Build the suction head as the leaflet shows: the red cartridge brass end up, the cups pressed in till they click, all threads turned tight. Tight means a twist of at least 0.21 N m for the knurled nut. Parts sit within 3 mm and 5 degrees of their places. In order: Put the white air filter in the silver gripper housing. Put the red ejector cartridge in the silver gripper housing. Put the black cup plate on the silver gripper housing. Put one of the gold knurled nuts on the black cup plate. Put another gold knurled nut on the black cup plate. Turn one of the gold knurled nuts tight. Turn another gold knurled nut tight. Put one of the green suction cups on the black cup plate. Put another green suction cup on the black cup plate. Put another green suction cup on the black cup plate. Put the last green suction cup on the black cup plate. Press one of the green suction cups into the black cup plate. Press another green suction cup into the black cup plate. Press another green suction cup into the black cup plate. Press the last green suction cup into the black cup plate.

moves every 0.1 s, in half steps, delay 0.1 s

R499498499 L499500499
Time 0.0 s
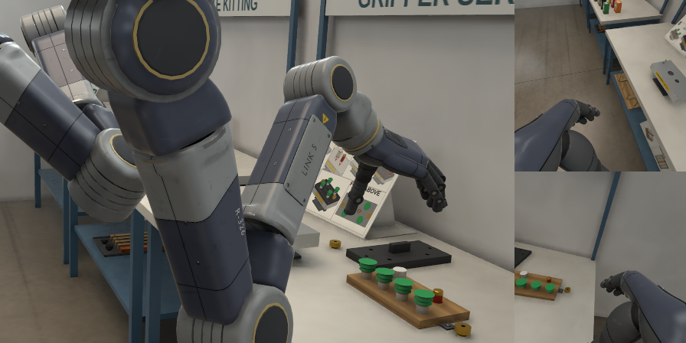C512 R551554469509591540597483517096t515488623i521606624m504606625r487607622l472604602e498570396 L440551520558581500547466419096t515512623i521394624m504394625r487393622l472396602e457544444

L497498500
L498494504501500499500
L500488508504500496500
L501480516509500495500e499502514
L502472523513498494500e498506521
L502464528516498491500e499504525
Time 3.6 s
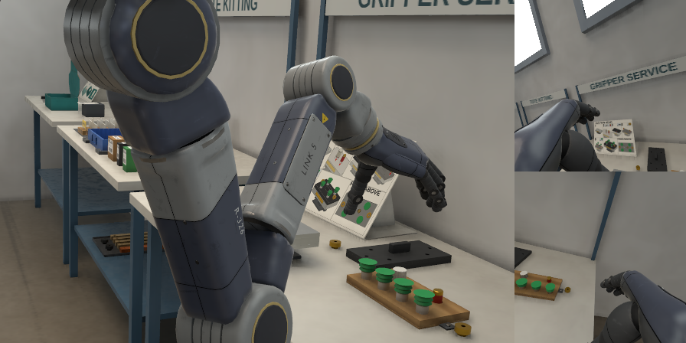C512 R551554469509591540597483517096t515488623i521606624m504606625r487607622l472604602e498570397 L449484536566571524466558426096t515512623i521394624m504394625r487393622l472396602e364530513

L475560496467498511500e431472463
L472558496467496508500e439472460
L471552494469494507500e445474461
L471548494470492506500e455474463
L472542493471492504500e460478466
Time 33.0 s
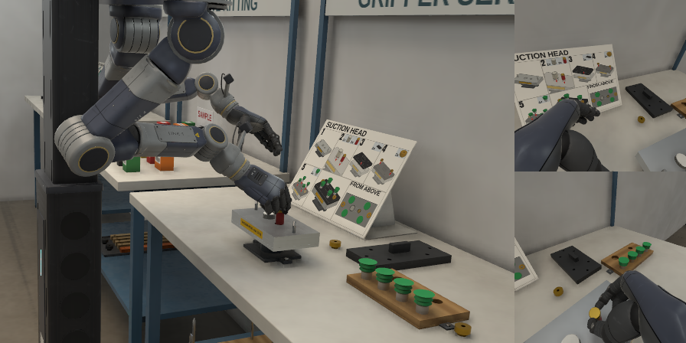C512 R519598609533580549583500444006t517531625i516561625m507545563r490543556l478542551e421555547 L506574674522580444407500463096t515512623i521394624m504394625r487393622l472396602e394552691

hold
hold
hold
hold
R499492496501500501500
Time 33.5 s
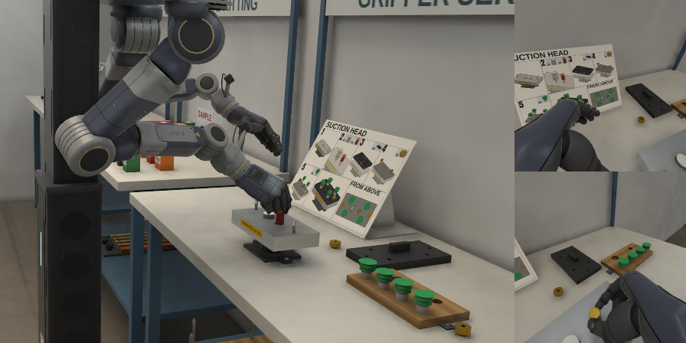C512 R519597609534581549583499444006t517531625i516561625m507545563r490543556l478542551e421555547 L506574674522580444407500463096t515512623i521394624m504394625r487393622l472396602e394552691

R500488497
R499490499
hold
hold
Rt499513496
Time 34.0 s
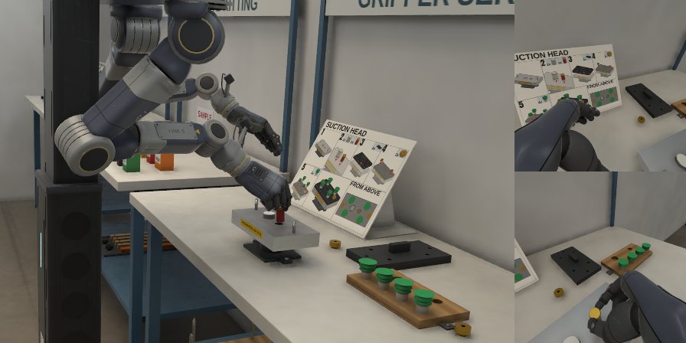C512 R519595609533581549583500444006t516532625i516561625m507545563r490543556l478542551e421554547 L506574674522580444407500463096t515512623i521394624m504394625r487393622l472396602e394552691

hold
R499502496507500502500
R499504496513500502500
R499502496511500501500
R499502496507500502500
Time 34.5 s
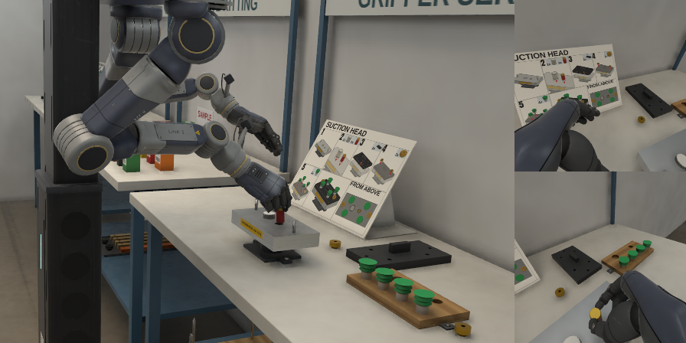C512 R519596609532578553583503444006t515532625i516561625m507545563r490543556l478542551e420554546 L506574674522580444407500463096t515512623i521394624m504394625r487393622l472396602e394552691

R497504497
R497504497
R499506499
R500506497
R500504497
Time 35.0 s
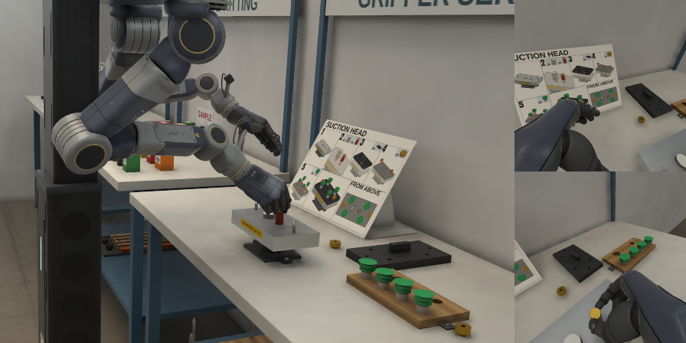C512 R519597609532577555583506445006t515532625i516561625m507545563r490543556l478542551e420553545 L506574674522580444407500463096t515512623i521394624m504394625r487393622l472396602e394552691

R500506497
R500508497
R500508497
R500510497
R500510497
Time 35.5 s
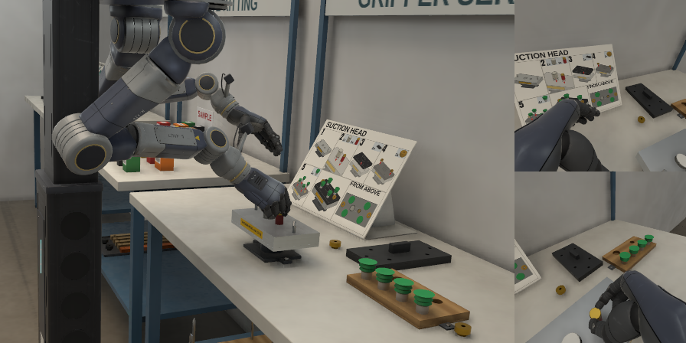C512 R519599609532577555583506444006t515532625i516561625m507545563r490543556l478542551e420554545 L506574674522580444407500463096t515512623i521394624m504394625r487393622l472396602e394552691

R500510497t502513496
R500510497
R500510497
R499510499
hold
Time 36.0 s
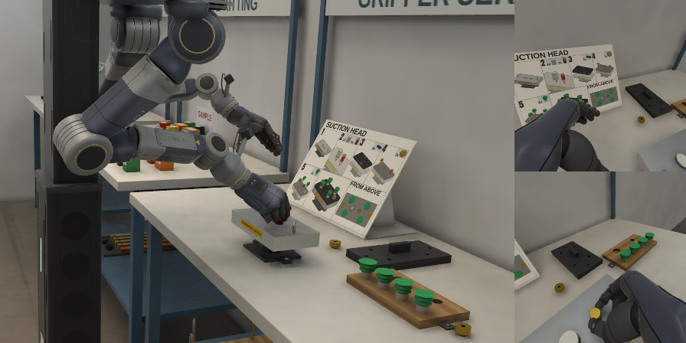C512 R519602609532577555583506445006t516532625i516561625m507545563r490543556l478542551e420554545 L506574674522580444407500463096t515512623i521394624m504394625r487393622l472396602e394552691

hold
hold
Rt501506498i501494498
Rt501500500i500499500
Rt500499500i500501500
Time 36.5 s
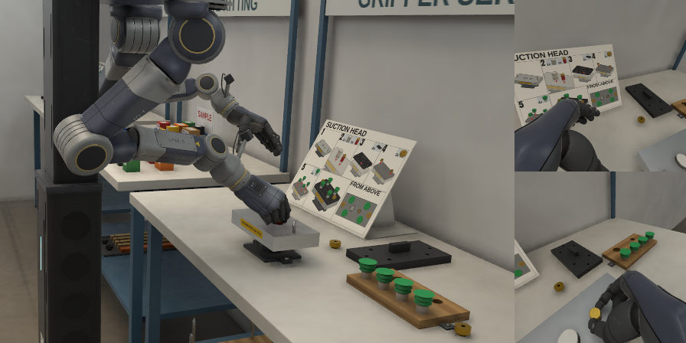C512 R519602609532577555583506444007t516531625i516562625m507545563r490543556l478542551e420554545 L506574674522580444407500463096t515512623i521394624m504394625r487393622l472396602e394552691

Rt500498500i500503500
Rt500497500i500504500
Rt500494500i500506500m500500502r500499502l500499501
Rt499495500m500499507r500498505l501498505
Rm500499509r500499504l500499503
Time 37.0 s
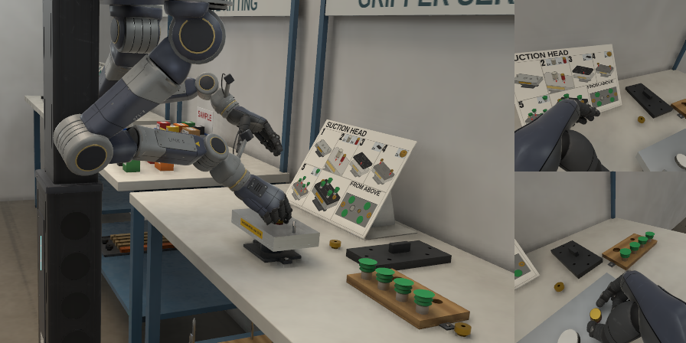C512 R519602609532577555583506444015t516526625i515568626m507545564r490543557l478541552e420554545 L506574674522580444407500463096t515512623i521394624m504394625r487393622l472396602e394552691

Rr500497504l501499505
Rm499500505r500498504l501499504
Rm499500502
R500498497m500500502r500500502l500500502
R500490497m500500501r500500502
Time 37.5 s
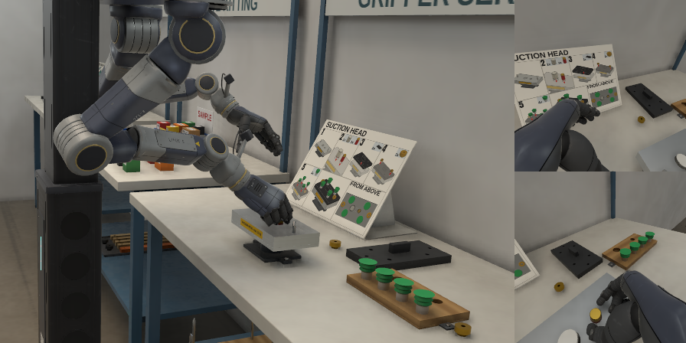C512 R519602609532577555583506445017t515524625i516570626m506543573r490540564l479539558e420554545 L506574674522580444407500463096t515512623i521394624m504394625r487393622l472396602e394552691

R500480497l500500501
R496466493
R491448487r500501501
R487442482
R485448478
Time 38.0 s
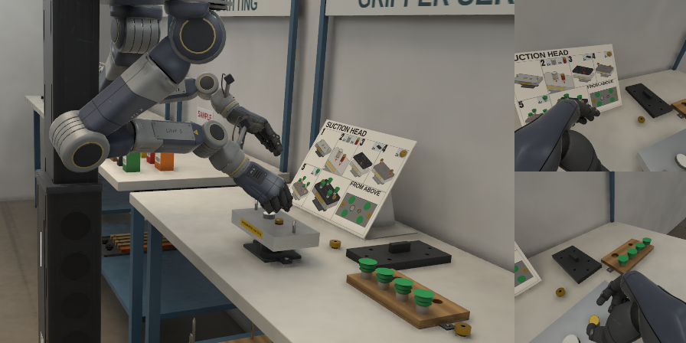C512 R518593607532577555583506444017t515524625i516570626m506543574r490540566l478539559e419552544 L506574674522580444407500463096t515512623i521394624m504394625r487393622l472396602e394552691

R487460477
R490472480
R494484487
hold
hold
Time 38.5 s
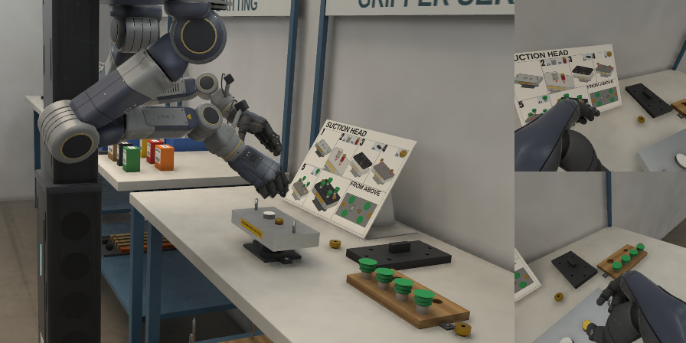C512 R515585603532577555583506444017t515524625i516570626m506543574r490540566l478539559e415547541 L506574674522580444407500463096t515512623i521394624m504394625r487393622l472396602e394552691

hold
hold
hold
R499500499
hold
R499500499
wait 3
Rt500496500i500505501m500500504r500499501
Rt500486502i500516502m499502520r500498512l501498505
Rt500473501i503526501m498522542r499508537l501500525
Rt500470498i505527498m497555545r495540553l497524546
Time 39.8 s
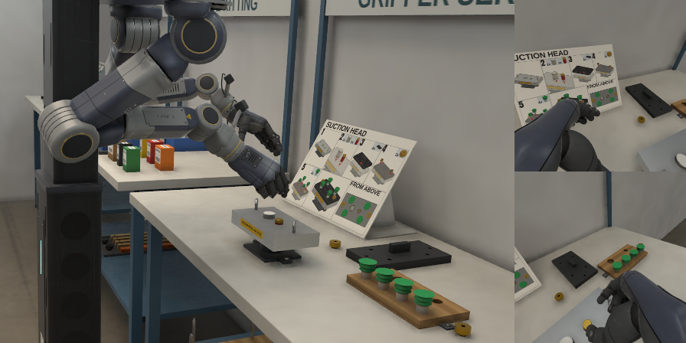C512 R515585603532577555583506444025t515519625i516577627m506543581r490539570l479539561e415547541 L506574674522580444407500463096t515512623i521394624m504394625r487393622l472396602e394552691

Rt500478496i502518497m499553528r498565540l492559538
Rt500489497i503510497m500535507r499549517l492562515
Rm501517500r501525500l496536497
Ri502503499r500512498l500512495
Rm500505500l501504498
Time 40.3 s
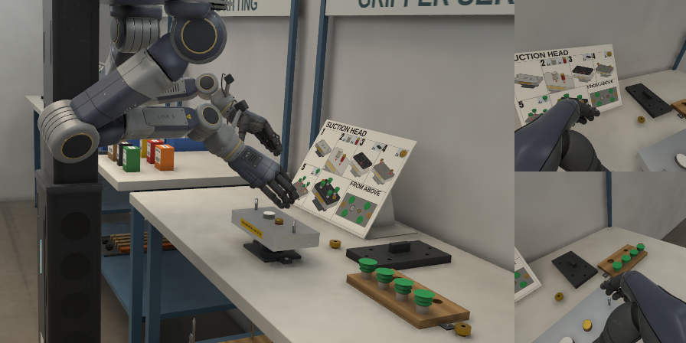C512 R515585603532577555583506444096t515488623i520603625m504601625r488598623l471599605e415547541 L506574674522580444407500463096t515512623i521394624m504394625r487393622l472396602e394552691

Rr500505499
hold
Rl500502499
R500500497t500509501i500497500m500496499r500496500l500499501
R510500496t500516501i500489500m500488499r500488500l500493504
R524502494500502500500t500515501m500488500r500488500
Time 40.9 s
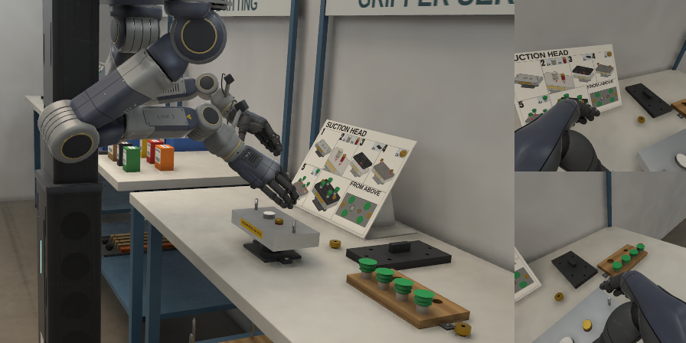C512 R515585603532577555583506445093t515493624i521600626m504603625r488604622l472603603e415547541 L506574674522580444407500463096t515512623i521394624m504394625r487393622l472396602e394552691

R543502493497506503500t500513500i500493498m500487500r500488500l500491504
R558504496496508504500t500513500i500491499m500487500r500488500l500491503
R571506500494510505500t500514500i500487500m500488500r500488500l500491502
R579506504494514505500t500513500i500487500m500488500r500488500l500488501
R583506505493516507500i500488500m500488500r500488500l500487500
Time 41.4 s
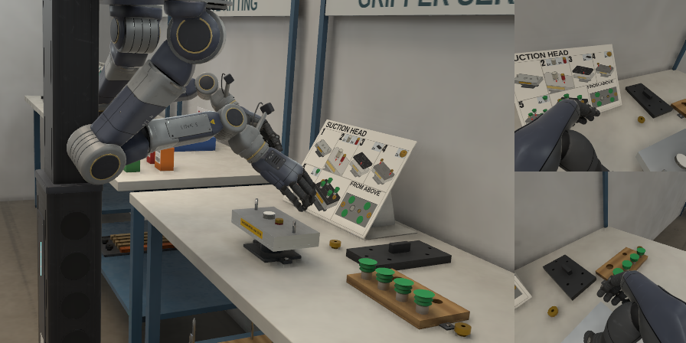C512 R530586603533580550578506438051t515516624i521581625m504582625r488583622l472587609e426559550 L506574674522580444407500463096t515512623i521394624m504394625r487393622l472396602e394552691

R580506508493516507500t500502500i500495500m500495500r500495500l500489500
R569506507493514507500t500501500i500496500m500496500r500495500l500495500
R556506505494510505500i500499500m499500500r500497500l500498500
R551508502493510504500t500499500m500499500r500498500e664516445
R558510504491512505500t500502500r500499500e682496447
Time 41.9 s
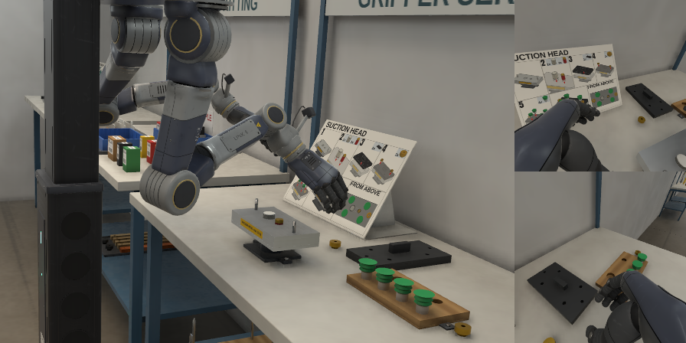C512 R550589605534585540569506428037t515521624i521573625m504573625r488573622l472575609e461574552 L506574674522580444407500463096t515512623i521394624m504394625r487393622l472396602e394552691

R569510510493514507500t500506499i500497500m500498500r500499500
R577510516493516507500t500502500i500499500m500500501
R578512518491516508500t500505499i500497500m500498500
R578514518491516508500t500498500i500500501m500499500
R577516519493516507500
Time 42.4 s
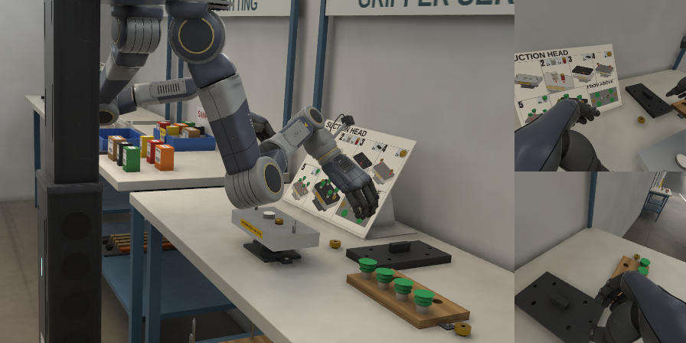C512 R571593609533590527557503418031t515525624i521570625m504572625r488572622l472574609e502568548 L506574674522580444407500463096t515512623i521394624m504394625r487393622l472396602e394552691

R574522519494514505500i500501500e569458546
R570526520493512504500e557456548
R560526518496510504500e542462549
R546526515496508504500e529468544
R531524510
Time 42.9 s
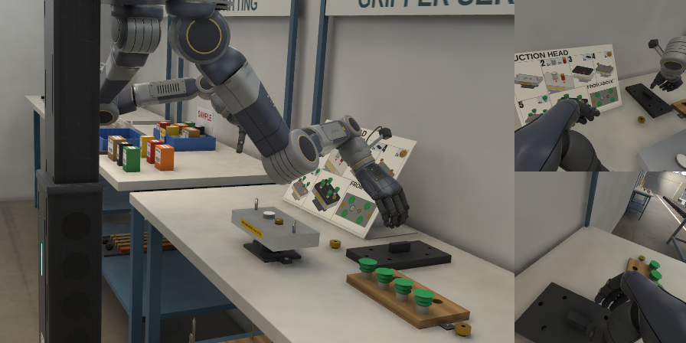C512 R590600614531594517546501411033t515523624i521571625m504571625r488572622l472574609e520557562 L506574674522580444407500463096t515512623i521394624m504394625r487393622l472396602e394552691

R517518506
R506510500500500500500
hold
hold
hold
R501510499
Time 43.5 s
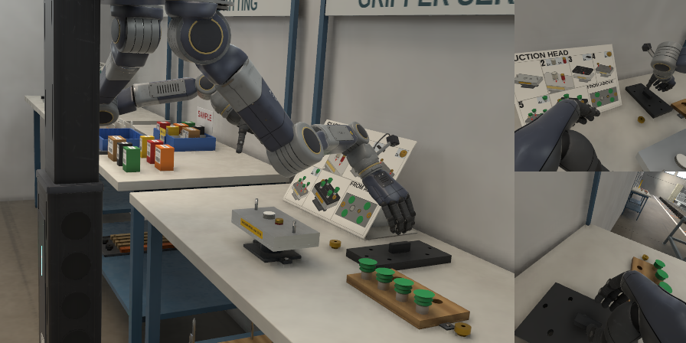C512 R593604616531594516545500411033t515523624i521571625m504571625r488572622l472574609e522554566 L506574674522580444407500463096t515512623i521394624m504394625r487393622l472396602e394552691

R506522500
R507532502
R508538503
R504536502
R500528500t500503500i500496500m500496500r500496500l500495500
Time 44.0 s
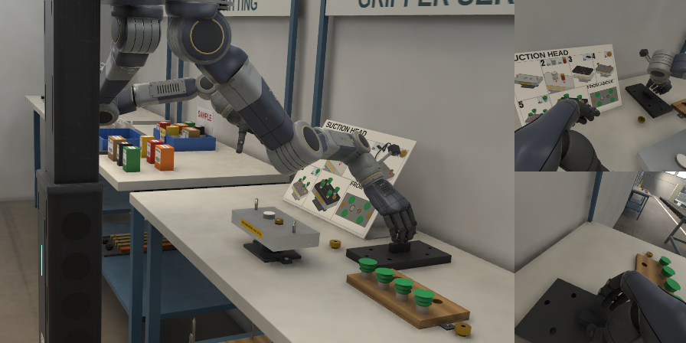C512 R595611616531594515545500411033t515523624i521571625m504571625r488572622l472574609e522553569 L506574674522580444407500463096t515512623i521394624m504394625r487393622l472396602e394552691

R497520497t500504500i500495500m500495500r500495500
R499514496i500495500m500495500r500495500l501495500
Rt500503500i500495500m500495500r500495500l501495500
R499500499t500503500i500495500m500495500r500495500l500495500
Ri500495500m500495500r500495500l500495500
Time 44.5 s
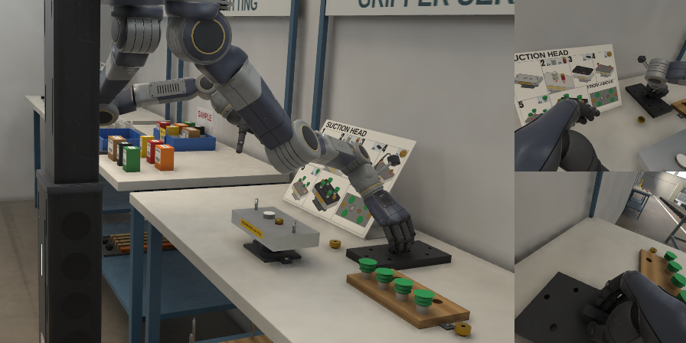C512 R595616616531594515545500411023t515527624i521565626m504565625r488566622l473568609e521553571 L506574674522580444407500463096t515512623i521394624m504394625r487393622l472396602e394552691

Rt500503500i500494500m500495500r500495500l500495500
Rt500503500i500494500m500495500r500495500l500495500
R499500499t500504501i500499500m500499500r500495500l500495500
Rt500504499i500496498m500499499r500499499l500495500
Rt501514496i500492497m500497498r500497499l500496500
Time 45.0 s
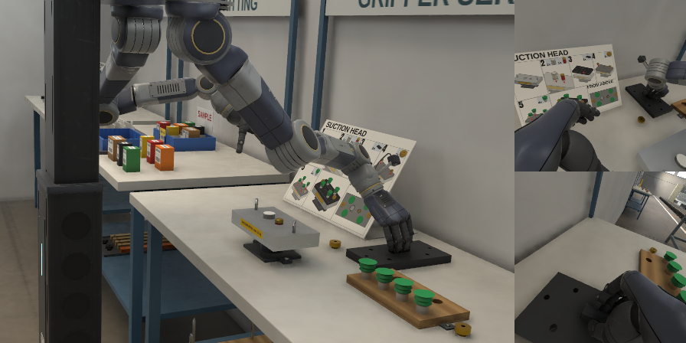C512 R595616616531594515545500411015t515529624i521559626m504560626r488559622l472561609e521553571 L506574674522580444407500463096t515512623i521394624m504394625r487393622l472396602e394552691

Rt502523491i499487495m500493497r500496498
Rt502524491i499486495
Rt502524491i499485495m501492497l500498500
hold
R497498497
R499490499i499485494
R497478497
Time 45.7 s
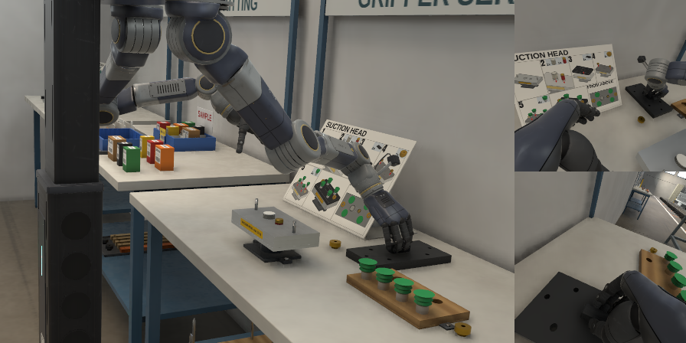C512 R595616616531594516545500411012t515531624i521559626m504559625r487559622l472554609e521553571 L506574674522580444407500463096t515512623i521394624m504394625r487393622l472396602e394552691

R496460498500494500500
R489448497500488500500
R475440496501482499500e496514457
R463440496501476499500e489518450
R452446495500470500500e481524450
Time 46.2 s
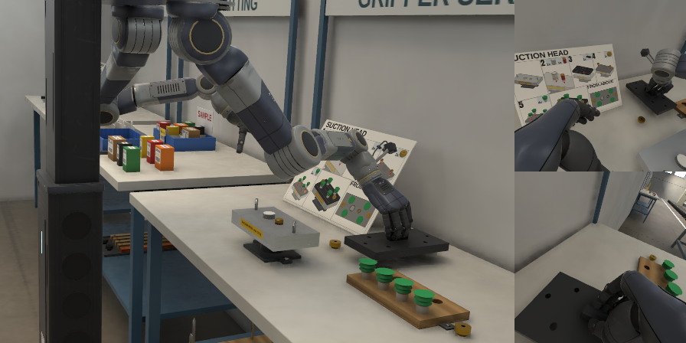C512 R593607617529594518553500415012t515531624i521559626m504559625r487558621l472554609e521556564 L506574674522580444407500463096t515512623i521394624m504394625r487393622l472396602e394552691

R445450496500468500500e474526454
R442456499500466500500e469524455
R442460499500464500500e467522457
R441466497500464500500e464522460
R441468497500464500500e461522463
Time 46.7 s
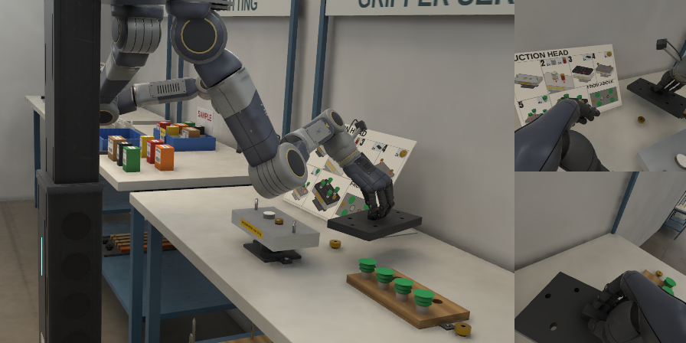C512 R578595616522594526576500436012t515531624i521559626m504559625r487558621l472554609e512563551 L506574674522580444407500463096t515512623i521394624m504394625r487393622l472396602e394552691

R442472499500464500500e459520467
R443474497500464500500e456518470
R443476497501464501500e453518472
R441478497501464501500e449516476
R439478499500464500500e446516482
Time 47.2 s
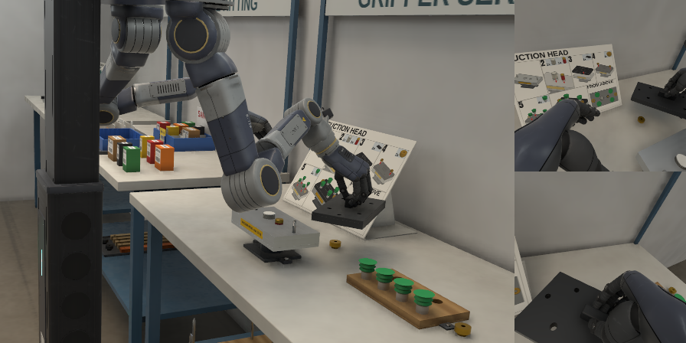C512 R562588616512594532594500466012t515531624i521559626m504559625r487558621l472554609e500569542 L506574674522580444407500463096t515512623i521394624m504394625r487393622l472396602e394552691

R441480497500464500500e443516488
R439482496500464500500e437514490
R438482497500464500500e438510492
R438482500501464499500e476498468
R436484499500464500500e517484438
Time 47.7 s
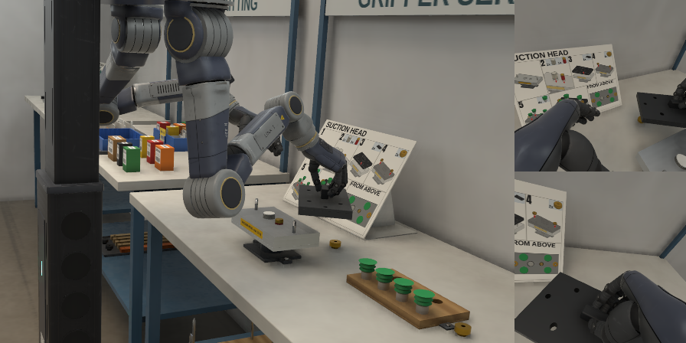C512 R547584616501594534600500497012t515531624i521559626m504559625r487558621l472554609e482573538 L506574674522580444407500463096t515512623i521394624m504394625r487393622l472396602e394552691

R432488494499466501500e529474430
R431492495500468503500e526472436
R432496497500470503500e522476447
R436498496500474500500e518478454
R446504498500480500500
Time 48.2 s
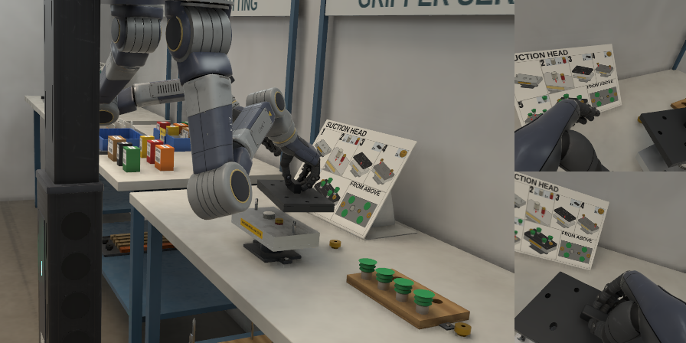C512 R526581617489594532595500532012t515531624i521559626m504559625r487558621l472554609e488566522 L506574674522580444407500463096t515512623i521394624m504394625r487393622l472396602e394552691

R458512498499484501500
R476516498501490501500
R492514497501496501500
R497508497
hold
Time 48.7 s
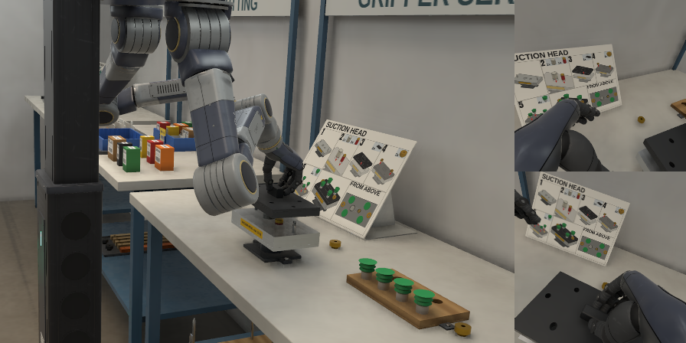C512 R517585616485594531590500544012t515531624i521559626m504559625r487558621l472554609e490562514 L506574674522580444407500463096t515512623i521394624m504394625r487393622l472396602e394552691

Rt501525490m500494497r501497499
hold
hold
R499496499500496497500
R500498500500494497500
